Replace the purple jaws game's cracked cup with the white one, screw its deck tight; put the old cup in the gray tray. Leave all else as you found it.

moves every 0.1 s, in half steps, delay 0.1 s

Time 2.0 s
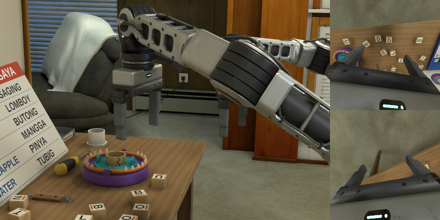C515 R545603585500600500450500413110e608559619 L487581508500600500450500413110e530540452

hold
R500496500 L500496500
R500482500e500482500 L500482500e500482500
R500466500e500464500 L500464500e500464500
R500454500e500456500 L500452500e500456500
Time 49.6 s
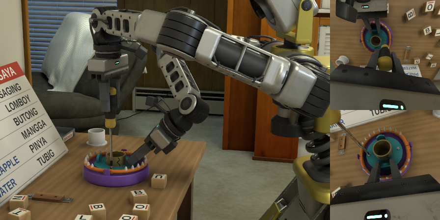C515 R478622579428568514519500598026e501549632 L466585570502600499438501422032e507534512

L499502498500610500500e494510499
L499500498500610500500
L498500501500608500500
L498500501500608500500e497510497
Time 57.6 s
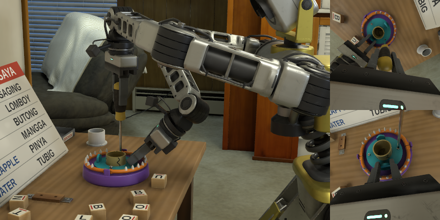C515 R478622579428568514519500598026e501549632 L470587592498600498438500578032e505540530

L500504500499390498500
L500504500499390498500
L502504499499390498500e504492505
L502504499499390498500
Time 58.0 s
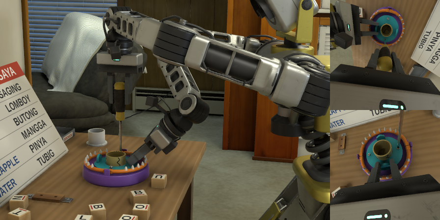C515 R478622579428568514519500598026e501549632 L471587592500600498400500496032e506538531

L500504500499390498500
L500504500499390498500e505488503
L502504499499390498500
L502504499499390498500
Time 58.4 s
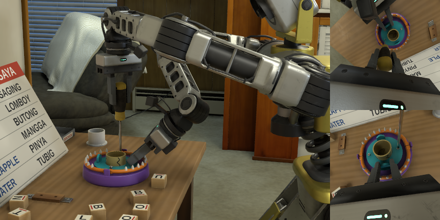C515 R478622579428568514519500598026e501549632 L471587592502600499429500430032e506536531

L500504500499390498500e504490499
L500504500499388498500
L501504502499388498500
L500504500499390498500e507484496
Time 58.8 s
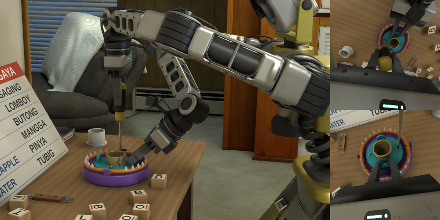C515 R478622579428568514519500598026e501549632 L471587592502600501506500400032e507534531

L500504500500390500500
L502504499500390500500
L500504500499390498500e511480501
L500504500499390498500
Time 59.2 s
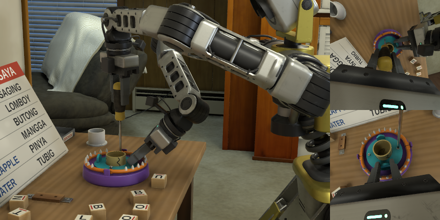C515 R478622579428568514519500598026e501549632 L470587592501600503584501446032e509529530

L501504502499390498500
L500504500500398500500e512482505
L500504500499436498500
hold
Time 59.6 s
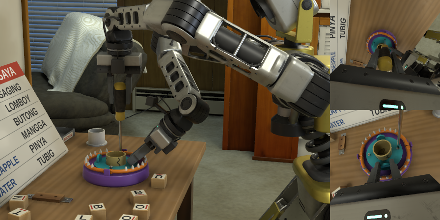C515 R478622579428568514519500598026e501549632 L471587592499600503600501510032e511526531

hold
hold
L502500499500514500500
L500496500500532500500
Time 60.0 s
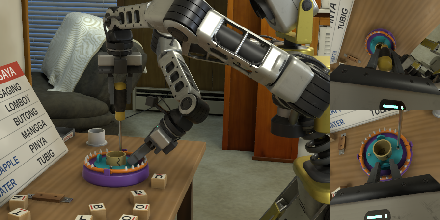C515 R478622579428568514519500598026e501549632 L470587592499600503599500512032e511526531

L500496500500566500500
L500498500500594500500e492514496
L500498500500606500500
L500498500500608500500
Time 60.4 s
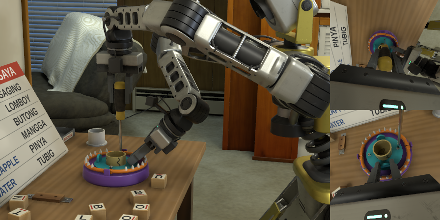C515 R478622579428568514519500598026e501549632 L471586592501600503591501458032e509529530

L499500498500608500500e490518500
L499500498500608500500
L501500502500610500500e494514505
L500500500500610500500
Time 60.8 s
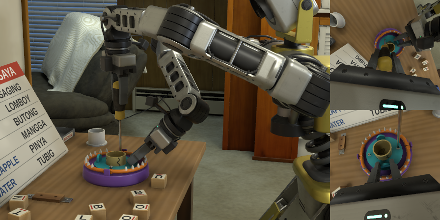C515 R478622579428568514519500598026e501549632 L471586592503600501531501405032e508533530

L500500500500608500500
L500500500500608500500e497510505
L500500500500610500500
L499500498500610500500
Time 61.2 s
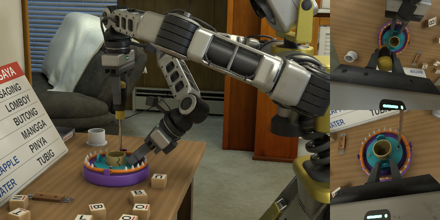C515 R478622579428568514519500598026e501549632 L471586592503600499441501419032e507536531

L499500498500608500500e497508503
L499500498500608500500
L500500500500610500500
L498502501500610500500e499504498
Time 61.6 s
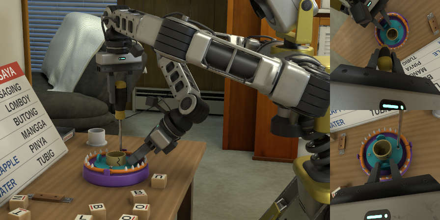C515 R478622579428568514519500598026e501549632 L471586592501600497401501489032e506539531

L500500500500608500500
L500500500500608500500
L500500500500608500500e496508495
L498500501500610500500
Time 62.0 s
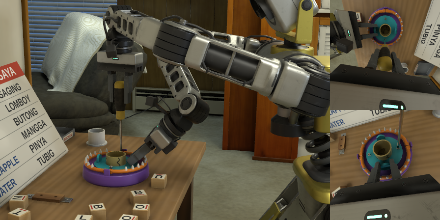C515 R478622579428568514519500598026e501549632 L471586592499600497418501558032e505540530

L500500500500610500500
L500502500500604500500e498506491
L500504500500576500500
L500506500500536500500
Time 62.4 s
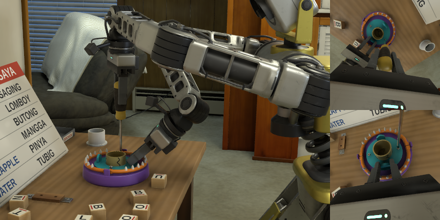C515 R478622579428568514519500598026e501549632 L471586592497600499483500599032e504541529

L499506498500470500500
L499504498499414498500e504492507
L500504500499388498500
L500504500499382498500
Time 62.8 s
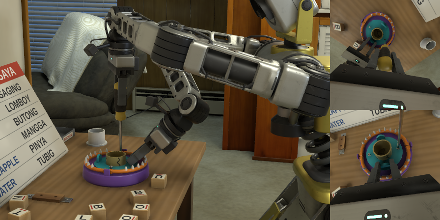C515 R478622579428568514519500598026e501549632 L470587592498600498443500582032e505541529

L500504500499382498500e504492507
L502504499499384498500
L502504499499384498500
L500504500499382498500e505490506
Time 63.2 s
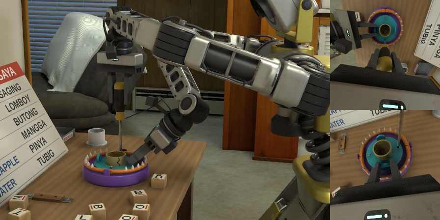C515 R478622579428568514519500598026e501549632 L470587592500600498402500519032e505539530

L501504502499382498500
L501504502499382498500
L500504500499382498500e504490502
L500504500499384498500
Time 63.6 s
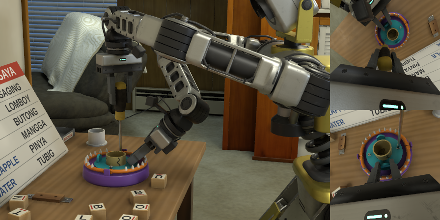C515 R478622579428568514519500598026e501549632 L470587592502600498431500427032e506537531

L502504499500384500500
L502504499500382500500e505486496
L500504500499382498500
L500504503499384498500
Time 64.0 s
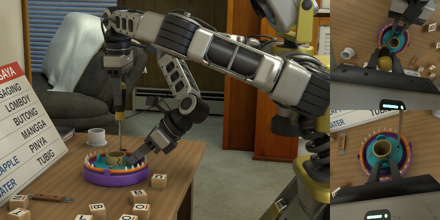C515 R478622579428568514519500598026e501549632 L471587592503600501513501401032e507534530

L500504500499384498500e507482499
L500504500500382500500
L500504500500382500500
L500504500500384500500e511478504
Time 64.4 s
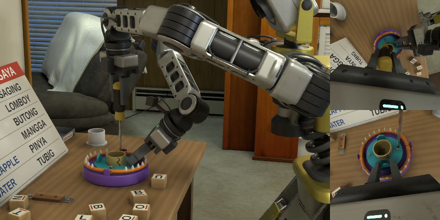C515 R478622579428568514519500598026e501549632 L471587592501600503578501438032e509530530

L500504500499384498500
L500504500499392498500
L500504500500434500500
L500504500500476500500
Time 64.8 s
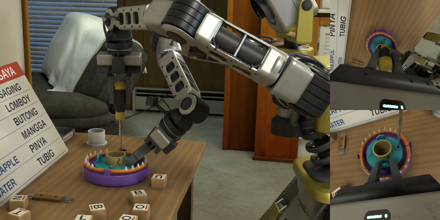C515 R478622579428568514519500598026e501549632 L471587592499600503599501516032e511526530

hold
hold
L500500500499514498500e501496504
L500496500499534498500
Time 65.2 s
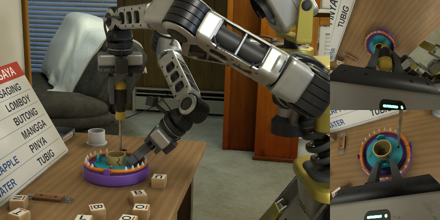C515 R478622579428568514519500598026e501549632 L471587592499600503598500518032e511526531

L500496500500566500500
L500498500500594500500
L500498500500606500500e492518499
L500500500500608500500
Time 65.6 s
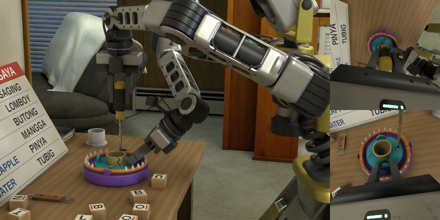C515 R478622579428568514519500598026e501549632 L471586592501600503593500462032e509529530

L500500500500608500500
L500500500500608500500e493516504
L500500500500610500500
L500500500500610500500e497512505
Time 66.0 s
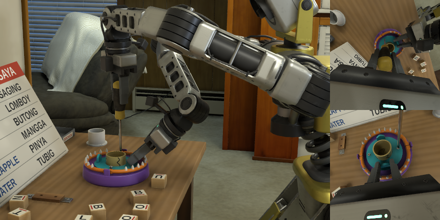C515 R478622579428568514519500598026e501549632 L471586592503600501525500403032e507533530

L499500498500608500500
L500500500500608500500
L500500500500610500500e495510504
L500500500500610500500
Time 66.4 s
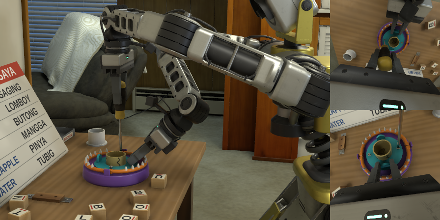C515 R478622579428568514519500598026e501549632 L471586592503600499454501411032e506536531

L500500500500608500500
L499502498500608500500e498506501
L499500498500610500500
L500498500500610500500
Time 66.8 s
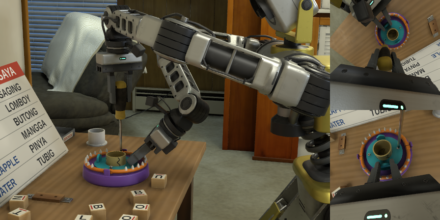C515 R478622579428568514519500598026e501549632 L471586592501600497403500474032e506538531

L498500501500608500500e497506497
L499500498500608500500
L500500500500610500500
L500502500500610500500e496506495
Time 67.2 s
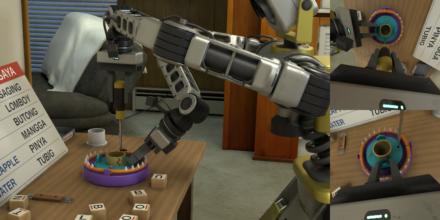C515 R478622579428568514519500598026e501549632 L471586592498600497422500563032e505540530

L498500501500608500500
L500500500500602500500
L500504500500576500500
L500508500500538500500
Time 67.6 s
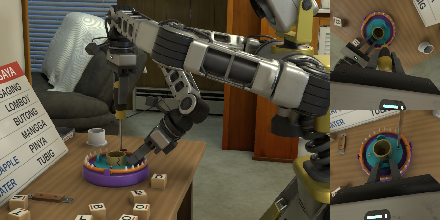C515 R478622579428568514519500598026e501549632 L471586592497600499483500599032e504542529

L500506500499472498500e503494503
L500504500499412498500
L500504500499388498500
L500504497499384498500e504492507
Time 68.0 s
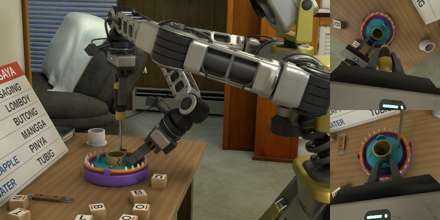C515 R478622579428568514519500598026e501549632 L470587592498600498439500579032e505541530

L502504499500384500500
L500504500499382498500
L500504500499382498500e505490509
L500504500499384498500
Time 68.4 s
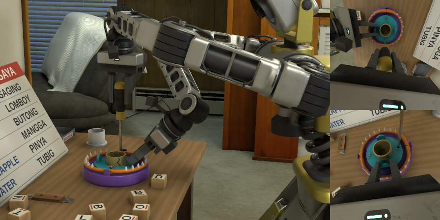C515 R478622579428568514519500598026e501549632 L470587592500600497401500514032e505539531

L502504499499384498500
L500504500499384498500e504490502
L500504500500382500500
L500504500499382498500
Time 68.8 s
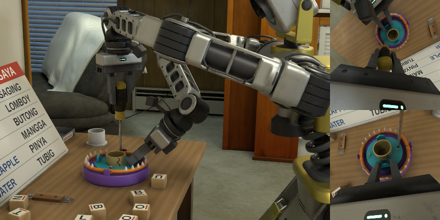C515 R478622579428568514519500598026e501549632 L471586592502600498435500424032e506537531

L500504500500384500500e505488496
L500504500500384500500
L500504500500384500500
L500504500499384498500e506486498
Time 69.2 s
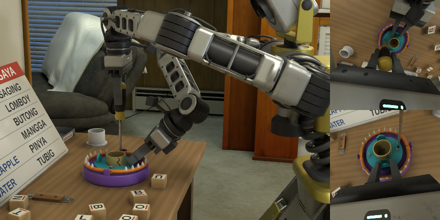C515 R478622579428568514519500598026e501549632 L471586592502600501517501401032e507534530

L500504500500384500500
L500504500500384500500e508478501
L500504500500384500500
L498504501499384498500
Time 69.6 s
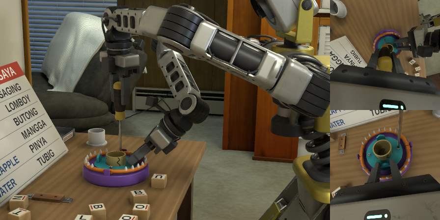C515 R478622579428568514519500598026e501549632 L471586592501600503587501451032e509530530

L498504501499384498500e511480507
L500504500500392500500
L500504500500432500500
hold
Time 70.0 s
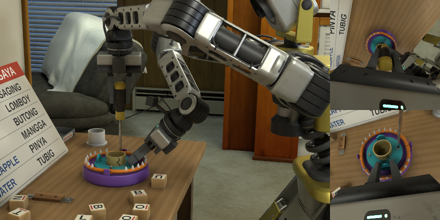C515 R478622579428568514519500598026e501549632 L471586592499600503598501518032e511526530

L500504500
hold
hold
L500500500500514500500
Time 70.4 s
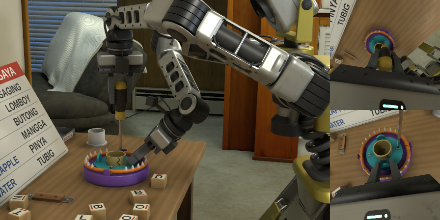C515 R478622579428568514519500598026e501549632 L471586592499600503597500523032e511526530

L500496500500534500500
L500496500500566500500e496508501
L500496500500594500500
L500498500500606500500
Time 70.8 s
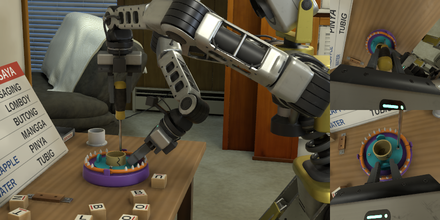C515 R478622579428568514519500598026e501549632 L471586592500600503599501486032e510528530

L499500498500608500500e490518500
L500500500500608500500
L501500502500608500500
L500500500500610500500e494516505
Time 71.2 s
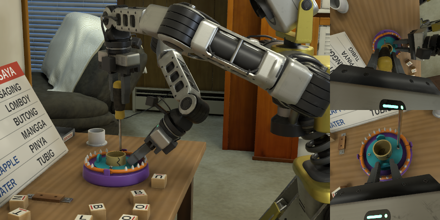C515 R478622579428568514519500598026e501549632 L471586592502600502557501418032e508533530

L500500500500610500500
L500500500500608500500
L499500498500608500500e497510505
L499500498500610500500
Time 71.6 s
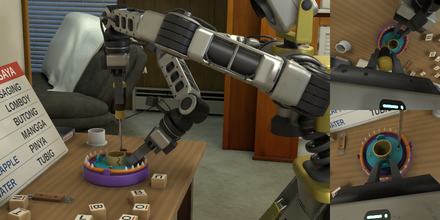C515 R478622579428568514519500598026e501549632 L471586592503600500468501405032e507536531

L500500500500610500500
L500500500500608500500e498506504
L498500501500608500500
L500500500500610500500
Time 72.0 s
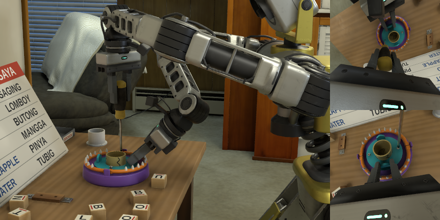C515 R478622579428568514519500598026e501549632 L471586592502600497413501451032e506538532

L499502498500610500500e497506497
L499500498500608500500
L500500500500608500500
L498500501500610500500e498508494
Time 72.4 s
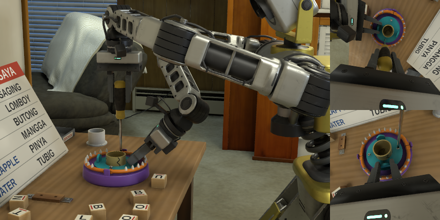C515 R478622579428568514519500598026e501549632 L471586592499600497409501541032e505540531

L498500501500610500500
L500500500500608500500e498504491
L500502500500602500500
L500504500500576500500
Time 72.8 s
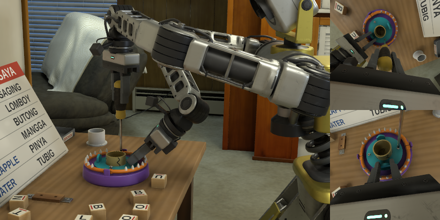C515 R478622579428568514519500598026e501549632 L471586592497600498459501591032e505541529

L500506500500538500500
L499506498500472500500
L499504498499414498500e504492507
L500504500499388498500
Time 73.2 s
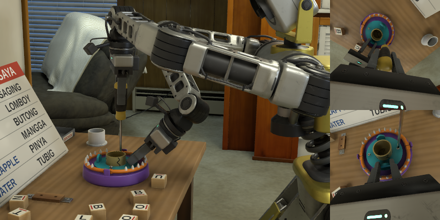C515 R478622579428568514519500598026e501549632 L470586592497600499463500593032e504541529

L500504500499384498500e505490509
L502504499500384500500
L502504499500382500500
L500504500499382498500e504492507
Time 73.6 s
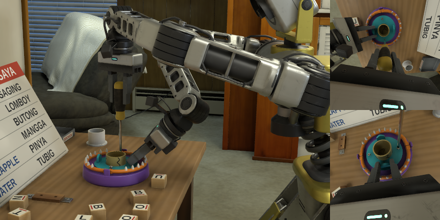C515 R478622579428568514519500598026e501549632 L471586592499600497405500532032e505540530

L500504500499382498500
L501504502499384498500
L500504500499384498500e505490503
L500504500500384500500
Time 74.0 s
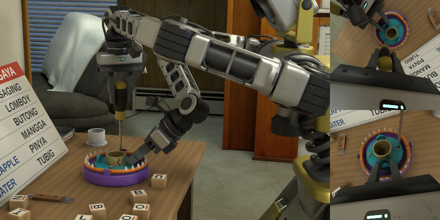C515 R478622579428568514519500598026e501549632 L471586592502600498421500438032e506538531

L500504500500384500500
L500504500500382500500e503488497
L500504500499382498500
L500504500499384498500
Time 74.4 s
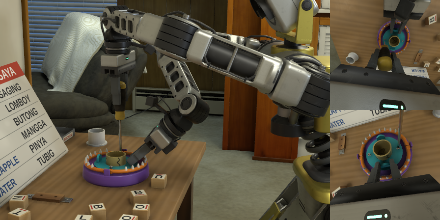C515 R478622579428568514519500598026e501549632 L471586592503600500498501400032e507535531

L500504500500384500500e506484495
L500504500500384500500
L500504500499384498500e507482499
L500504500499384498500
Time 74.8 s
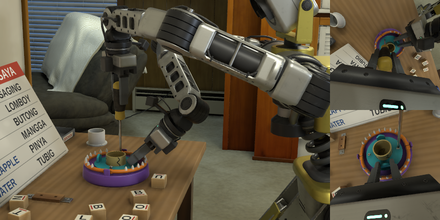C515 R478622579428568514519500598026e501549632 L471586592502600503575501434032e508532530

L500504500499384498500e511478504
L500504500500384500500
L500504500499392498500
L500504500499432498500
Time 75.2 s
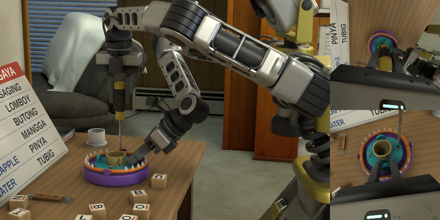C515 R478622579428568514519500598026e501549632 L470586592499600504599500514032e510527530

hold
hold
hold
L500500500500514500500
